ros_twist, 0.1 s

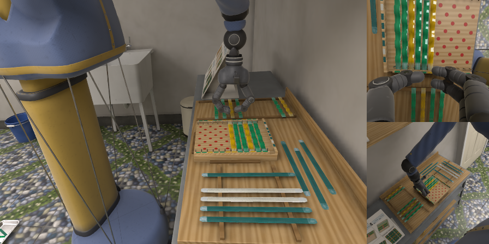R 645 61 84, -1 -12 -99, -97 -23 4, 14, tips 0 -19 159, 15 17 160, -15 17 160. Base. Camera 797 -789 499, -34 82 -46, 94 34 -9

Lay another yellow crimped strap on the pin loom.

twist: {linear: {x: -0.046, y: 0.237, z: 0.004}, angular: {x: 0.00, y: 0.00, z: 0.00}}
gripper: {position: 0.014}
thumb: {thumb_x: 0.000, thumb_y: 0.000, thumb_z: 0.000}
index: {index_x: 0.000, index_y: 0.000, index_z: 0.000}
middle: {middle_x: 0.000, middle_y: 0.000, middle_z: 0.000}
cmd_vel: {linear: {x: 0.000, y: 0.000}, angular: {z: 0.00}}
